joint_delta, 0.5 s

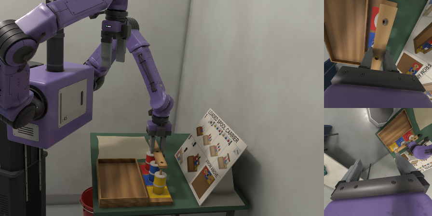R joints 157 32 75 89 26 -147 121, 339 -117 1355, 0 0 -100, 0 100 0, 94. L joints 152 -4 16 116 4 -42 -28, 439 142 957, 0 0 -100, 86 50 0, 31. Torso joints 761. Base. Camera 769 -1071 1569, -25 91 -32, 95 29 10

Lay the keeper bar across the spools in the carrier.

R500501500500500500500500 L492501501499495509493487 B500500500
